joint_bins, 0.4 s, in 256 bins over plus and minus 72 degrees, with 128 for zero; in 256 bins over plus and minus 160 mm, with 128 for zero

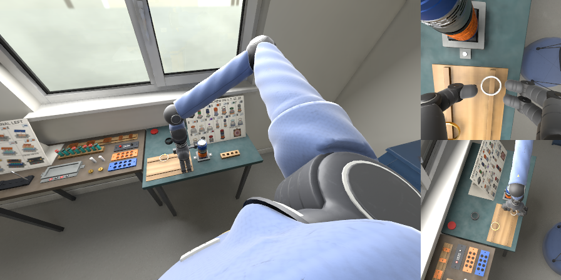R joints 99 40 -123 120 -63 -6 7, 605 -204 35, -2 1 -100, -94 34 2, 48, tips 0 -36 159, 15 35 160, -15 35 160. Torso joints 662. Head -35 46. Camera 122 -51 758, 57 -39 -72, -57 -82 0

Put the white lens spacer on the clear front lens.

126 127 128 127 129 127 127 81 128 128 128 128 128 128 128 128 128 128 128 128
